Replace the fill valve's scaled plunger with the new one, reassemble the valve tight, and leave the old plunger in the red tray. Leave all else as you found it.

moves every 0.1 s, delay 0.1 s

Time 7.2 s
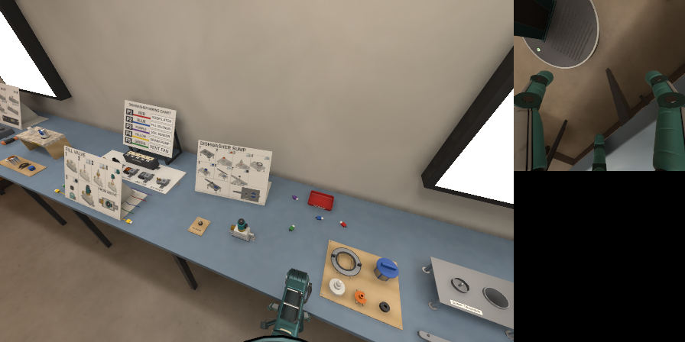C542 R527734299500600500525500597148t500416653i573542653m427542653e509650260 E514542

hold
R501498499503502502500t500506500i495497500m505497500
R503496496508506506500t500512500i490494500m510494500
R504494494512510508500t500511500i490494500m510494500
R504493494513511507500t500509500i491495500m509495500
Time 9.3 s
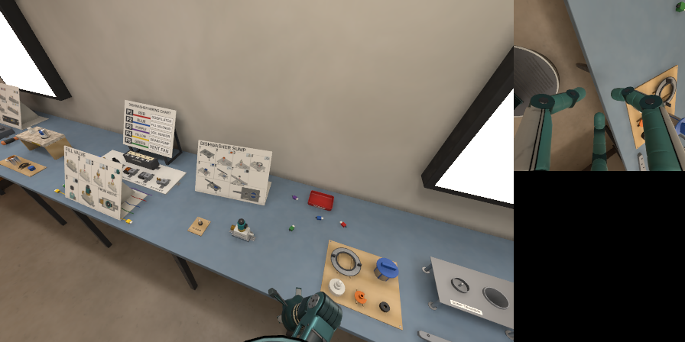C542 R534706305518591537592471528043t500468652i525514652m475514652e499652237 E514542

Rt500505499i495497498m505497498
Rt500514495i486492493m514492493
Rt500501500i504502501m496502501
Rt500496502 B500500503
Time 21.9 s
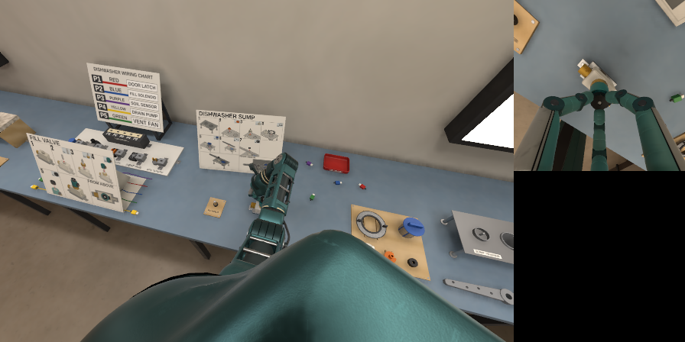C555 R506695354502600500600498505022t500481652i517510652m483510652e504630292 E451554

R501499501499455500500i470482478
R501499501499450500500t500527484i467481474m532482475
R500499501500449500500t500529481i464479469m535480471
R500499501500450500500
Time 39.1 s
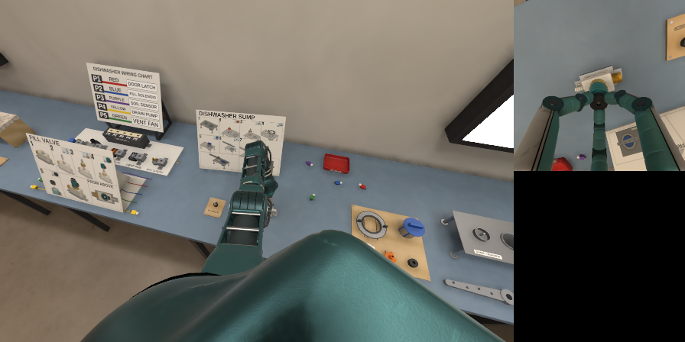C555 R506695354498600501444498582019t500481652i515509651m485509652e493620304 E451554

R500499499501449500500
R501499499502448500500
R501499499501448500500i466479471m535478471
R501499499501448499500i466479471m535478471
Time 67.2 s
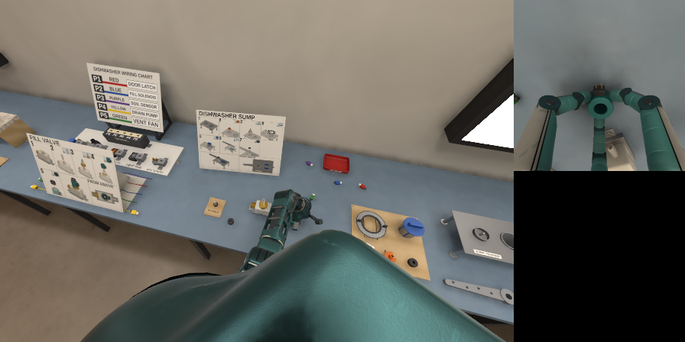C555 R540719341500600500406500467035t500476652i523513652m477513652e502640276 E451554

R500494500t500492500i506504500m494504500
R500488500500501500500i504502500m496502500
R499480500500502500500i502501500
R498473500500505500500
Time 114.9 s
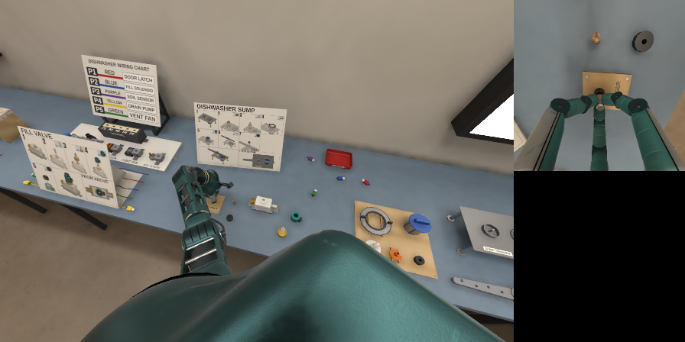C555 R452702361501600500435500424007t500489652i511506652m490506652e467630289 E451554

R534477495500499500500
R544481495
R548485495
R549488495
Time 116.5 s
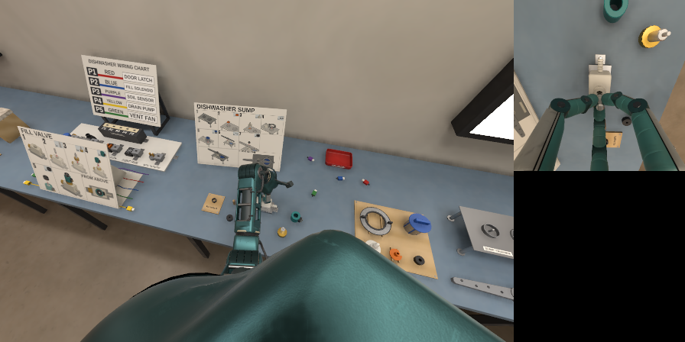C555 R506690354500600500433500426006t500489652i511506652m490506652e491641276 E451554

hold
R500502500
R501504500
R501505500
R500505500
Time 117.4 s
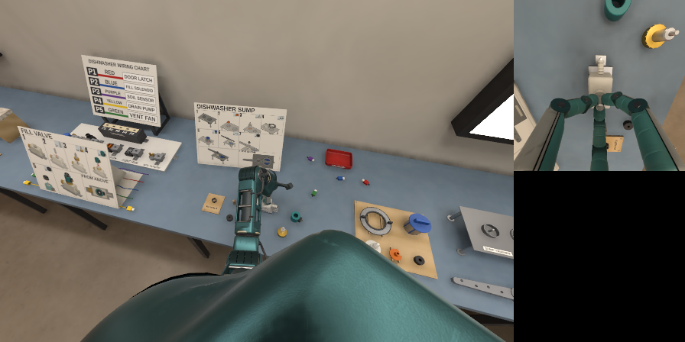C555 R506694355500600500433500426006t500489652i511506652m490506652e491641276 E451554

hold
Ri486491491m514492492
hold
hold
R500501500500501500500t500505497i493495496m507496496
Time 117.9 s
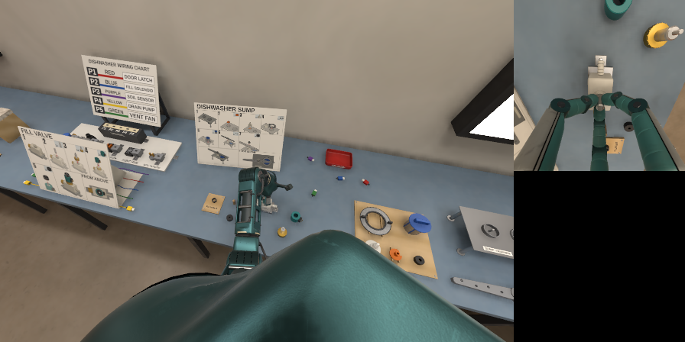C555 R506695355500600500433500426006t500489652i511506652m490505652e491641276 E451554

Rt500501500i499500500m501500500
R500501500500501499500t500499500i501500500m499500500
R500501500500502499500t500499500i501501500m499501500
R500501500500502500500t500498500i502501500m498501500
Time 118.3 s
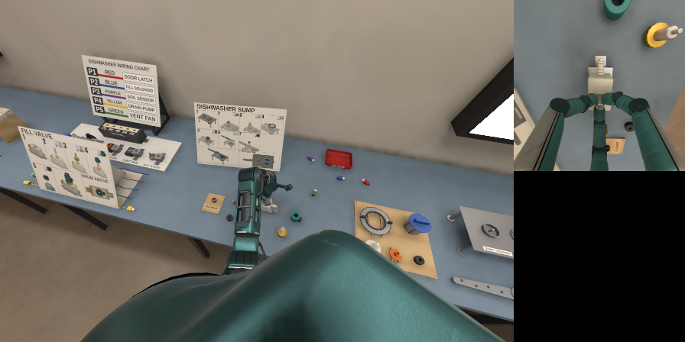C554 R506695355501600500432501427009t500487652i512507652m489506652e491641276 E451554

R500500500t500497500i502501500m497501500
R500496500t500491500i508505500m491505500
R500490500t500486500i514508500m485509500
R500483500t500484500i515509500m484509500
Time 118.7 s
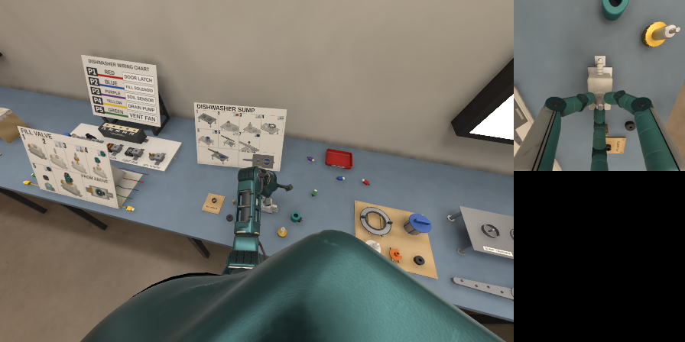C555 R506694354500600500431500428021t500481652i517510652m484509652e491641276 E451554

R501480498500501500500i510506500m489506500
R505484492499503500500t500494500
R510492484499506501500
R517498474499509501500
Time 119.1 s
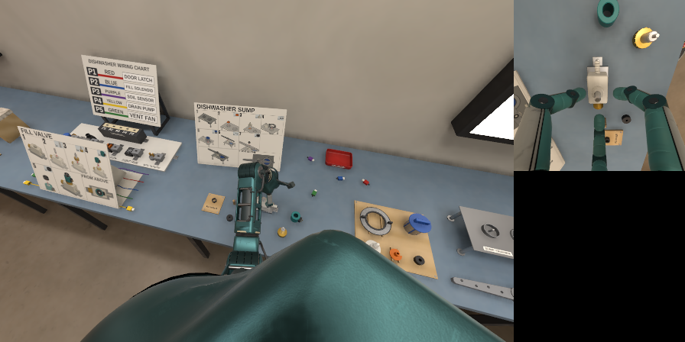C555 R508687352500600500429500430049t500467652i529517652m471517652e491641276 E451554

R521501467499511501500
R523503464499512501500
R523505464499513501500
R521507467499512501500
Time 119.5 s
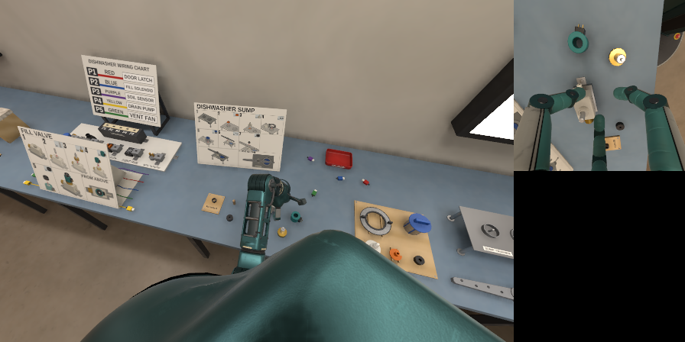C555 R517687338498600499418498443050t500467652i529517652m471517652e493644266 E451554

R518508472499511501500
R514509478499509501500
R511509483499507500500
R507507490499504500500
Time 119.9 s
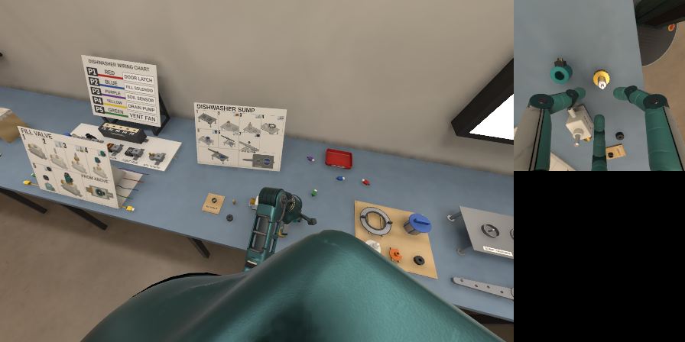C555 R524691326496600499410496456050t500467652i529517652m471517652e494647258 E451554

R504506495
R502504498
R500502499
hold
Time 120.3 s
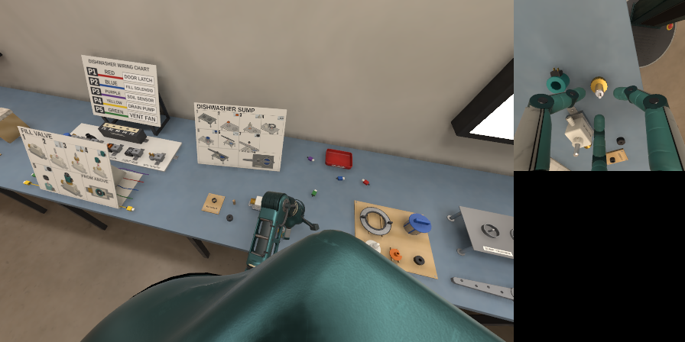C555 R526693324496600498409496459050t500467652i529517652m471517652e494647256 E451554

hold
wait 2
R500505500500501500500
R500512500
R500522500
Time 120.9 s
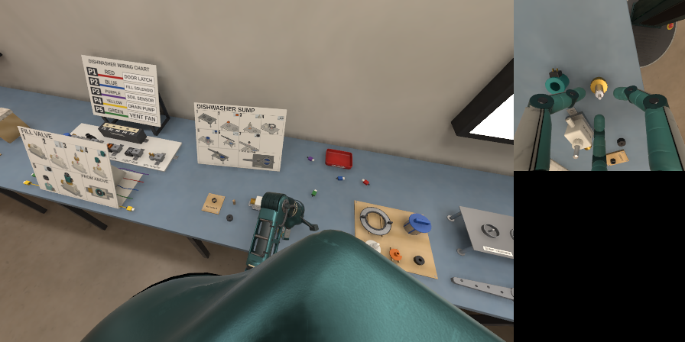C555 R526695324496600498409496459050t500467652i529517652m471517652e494647256 E451554

R500528500
R500528500
R500524500
R500517500
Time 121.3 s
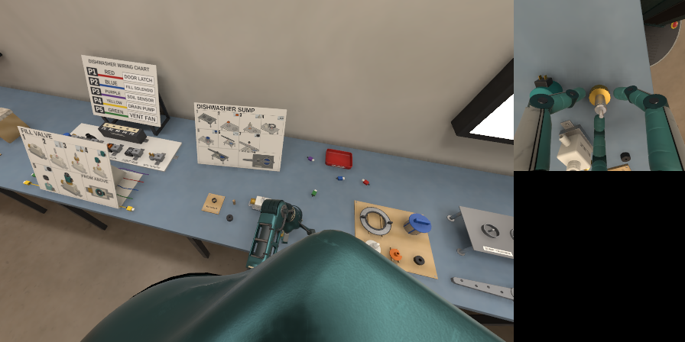C555 R526706324496600498409495459050t500467652i529517652m471517652e494647255 E451554

R500511500
R500505500
R500501500
hold
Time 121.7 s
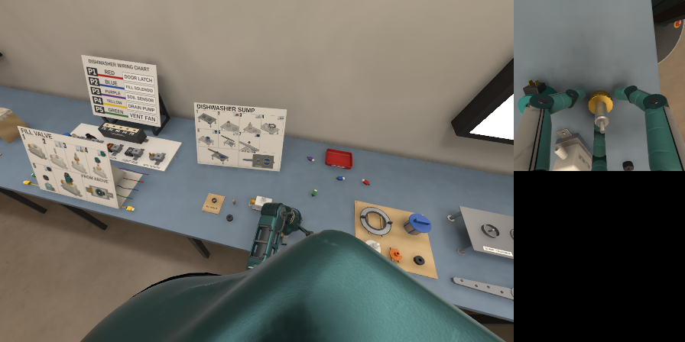C555 R526710324496600498409496459050t500467652i529517652m471517652e494647255 E451554

hold
Rt500505500i496498500m503498500
R500500500500501500500
Rt500505500m503498500
R500500500500501500500t500505500i496498500m503498500
R500500500500502500500t500505500m503498500
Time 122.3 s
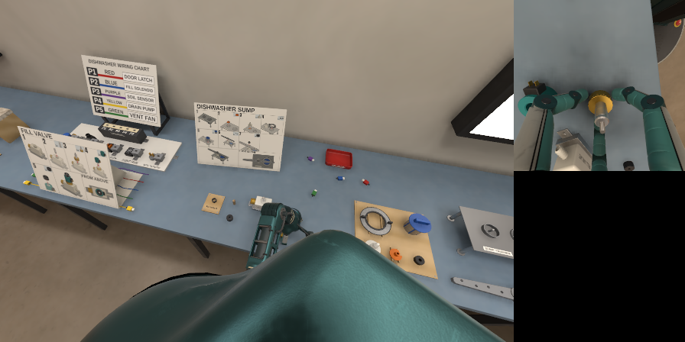C555 R526710324496600498408496460042t500472652i526515652m474515652e494647255 E451554

Rt500505500i497498500m503498500
Rt500505500i496498500m503498500
Rt500499500m499500500
Rt500511495i486492494m514492494
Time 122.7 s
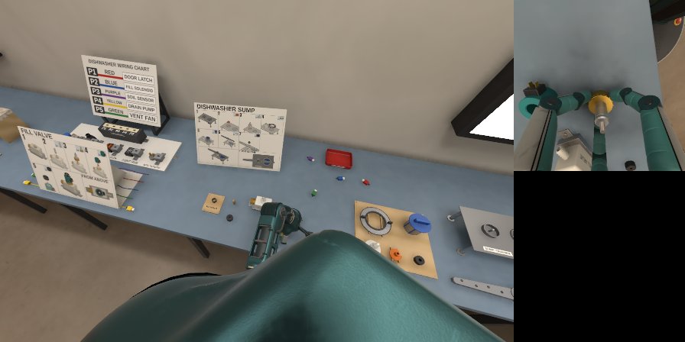C555 R526710324496600498408496462035t500477653i523513653m476514652e494647255 E451554

Rt500523488i472484483m529483483
R500499500t500524488i472484482m530482482
R500494500t500521489i474485483m528484483
R499486500i474485484
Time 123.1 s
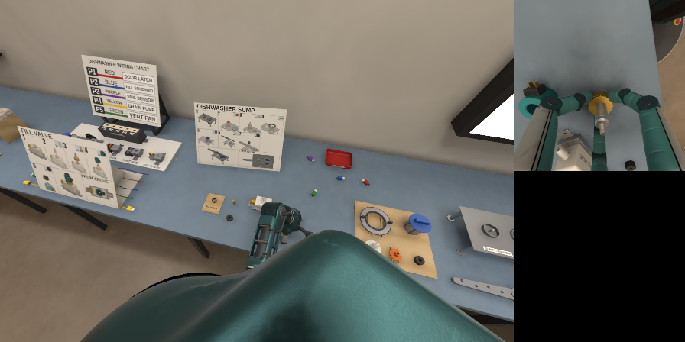C555 R526710324496600498408496462030t500480651i521512651m477513652e494647255 E451554

R498476503500495500500
R495469507500490500500m529483483
R491468514500485500500
R488471520500482500500t500523487i470483480m533481479
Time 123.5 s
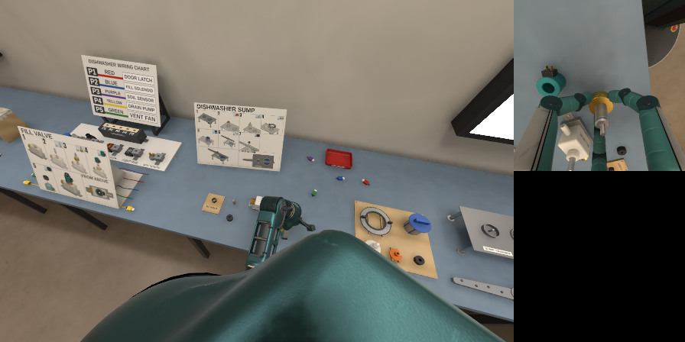C555 R524699326496600498412496453030t500480651i521512651m477513652e494647255 E451554

R486476523500481500500t500526485i466481476m536479475
R485480525500482500500t500528483i464480473m538478472
R483482526500482500500i464480473
R483484527500481501500t500527484i464480473
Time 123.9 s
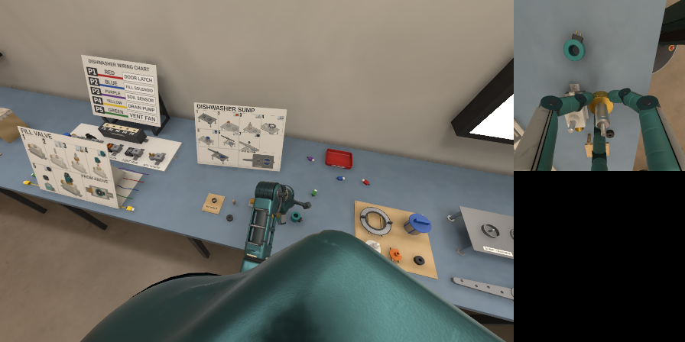C555 R518689337498600497429496430030t500481651i521512651m477513652e494646262 E451554

R482487528500481501500i464480473
R482490528500482500500
R482495527500483500500i464481473
R485502525500485500500i464481473
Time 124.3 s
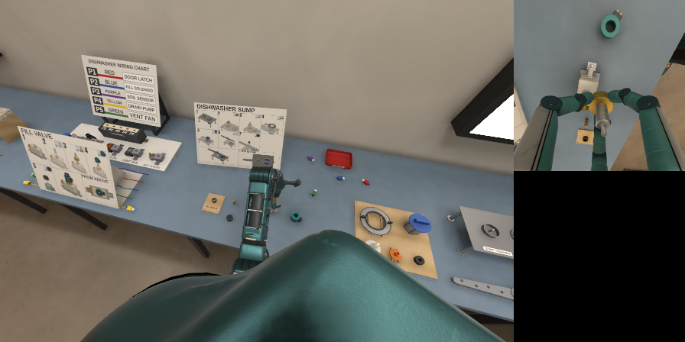C555 R510684349499600496451496413030t500481651i521512651m477513652e494643271 E451554

R490510516500489501500i464481473
R495516507501494501500i464481473m538479472
R499515501501497500500i464481473
R500511499i464481474m538479472
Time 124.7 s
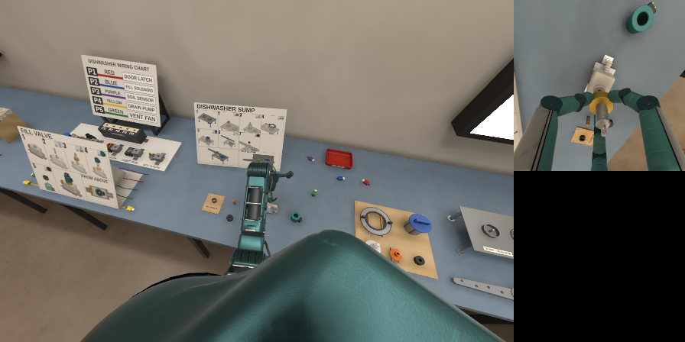C555 R506689355499600495464495407030t500481651i521512651m477513652e494641276 E451554

Ri464481474m538479472
R500501500i464481474m538479472
Ri463481473m538479472
Rt500526485i463482473m538479472
Ri463482473m538479472
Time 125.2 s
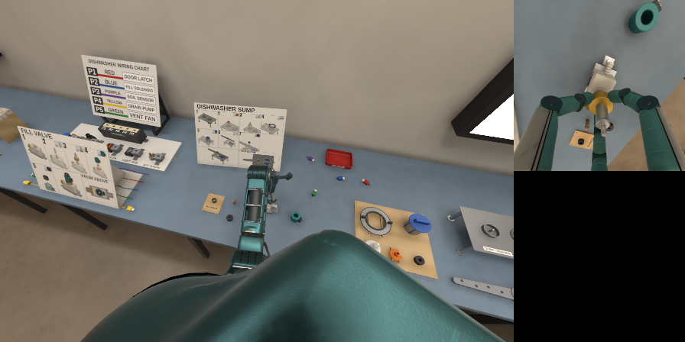C555 R506691355499600496464496407030t500481651i520512651m477513652e494641276 E451554

R501500500i463482473m538479472
R501501500i463482473m538479472
R501502501i463482473m538479472
R500505500i463482473m538479472
R500508500i463482473m538479471
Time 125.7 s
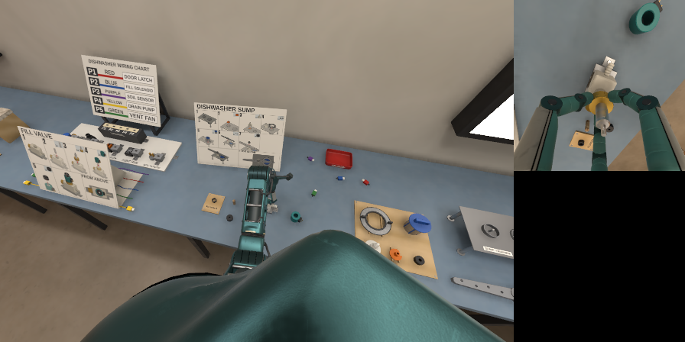C555 R507692355499600496464496407030t500481651i520512651m477513652e494641276 E451554

R500509500i463482473m538479471
R500508500i463482473m538479471
R500505500i463482473m538479472
Ri463482473m538479472
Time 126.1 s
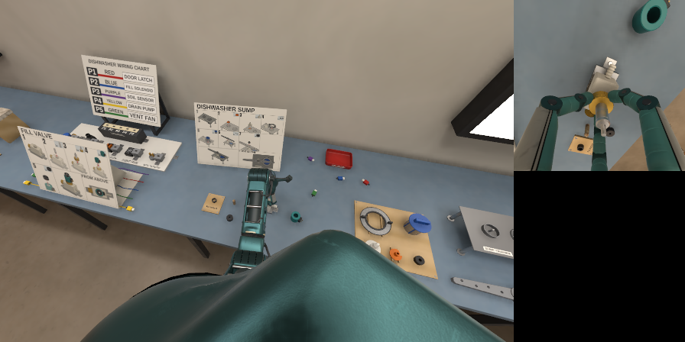C555 R507696355499600496464495407030t500481651i521512651m477513651e494641276 E451554

R500501500i463482473m538480473
Ri463483473m538480473
Ri462483473m538480472
R500501500500502500500i462483473m538480472
R500501500500507500500i462483473m538480472
R500501499500515500500i462483473m538480472
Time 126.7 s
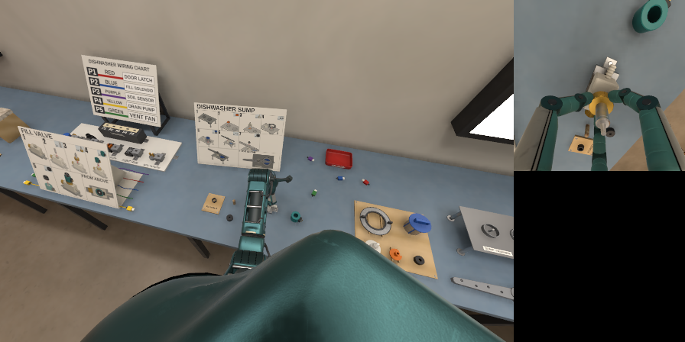C555 R507696355498600496463496407030t500481651i521512651m477513651e494641276 E451554

R501501499500531500500i462483473m538480472
R501501498500547500500i462483473m538480473
R501501498500554500500i462483473m538480473
R500501498499555499500i462483473m538480473
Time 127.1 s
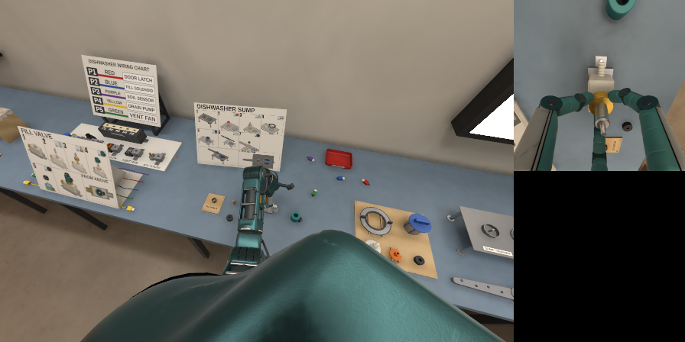C555 R507696355496600497427495432030t500481651i520512651m477513651e492640279 E451554

R500501498499554499500i462483473m539480472
R500501499500554500500i462483473m538480472
R499501499500555500500t499525486i462483473m538480473
R499501499499555500500i462483473m539480472
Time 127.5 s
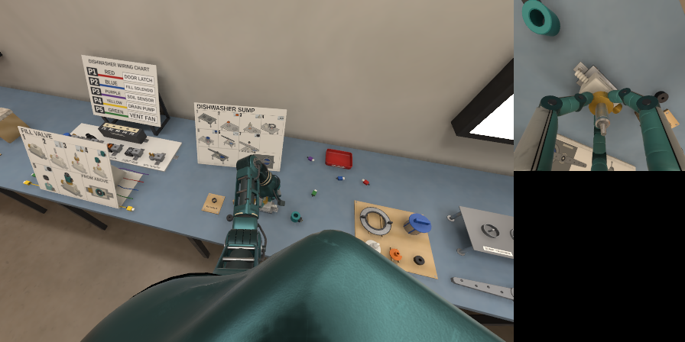C555 R507696354495600501400495507030t500481651i521512651m477513651e491634289 E451554

R499501500499554500500i462483473m539480472
R499501500499554500500i462483473m539480472
R499501500500555501500i462483473m539480472
R499502502500555501500i462483473m539480472
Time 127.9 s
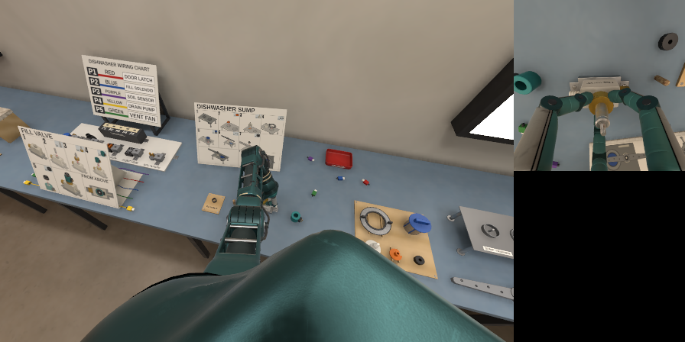C554 R507696354498600504437496577030t500480651i521512651m477513651e493624301 E451554

R500502502500555501500i462483472m539480471
R500502502500555501500i462484473m539480472
R500502502500555501500i462484472m539480471
R500501502501556501500i462484472m539480471
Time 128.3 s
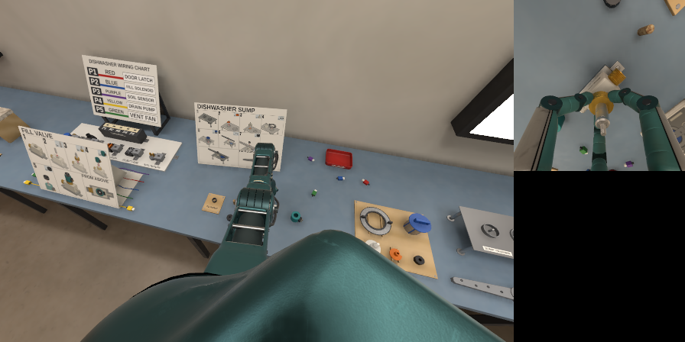C554 R506696354502600504513495599030t500481651i521512651m477513651e499616307 E451554

R500501501501556501500i462484473m539480472
R501501501501555501500i462484473m539480472
R501501501501555501500i462484473m539480472
R501501501502556501500i462484473m539480471
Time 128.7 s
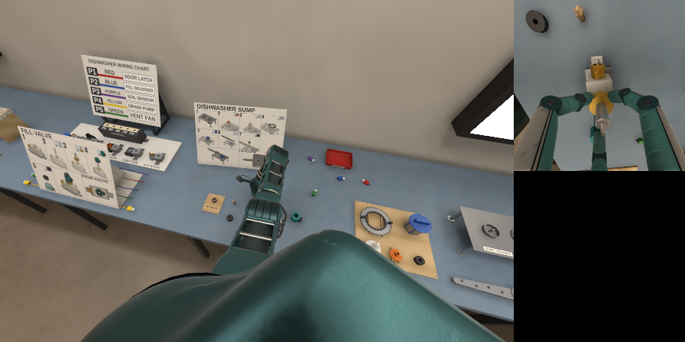C555 R505696354505600502582495558030t500480651i521512651m477513651e503623300 E451554

R502501501502556501500i462484473m539480472
R502501501501555501500i462484473m539480472
R502501501501555500500i462484473m539480472
R502501500501555500500i462484473m539480472
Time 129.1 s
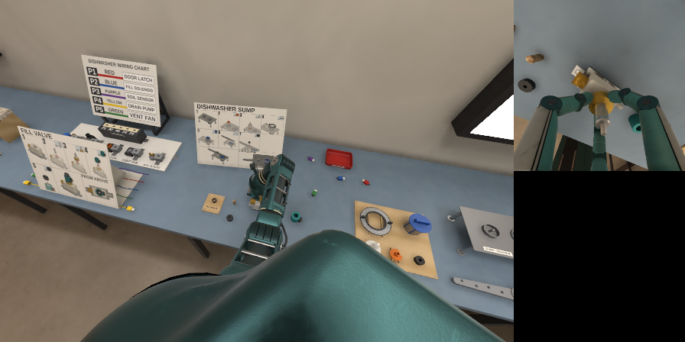C555 R505696355505600498598495479030t500480651i520512651m477513651e503633288 E451554

R503501500502555500500t499525487i462484473m539480472
R503501499502556500500i462484473m539480472
R502501499501556499500i462484473m539480472
R502502499501551499500t499525486i462484473m539480472
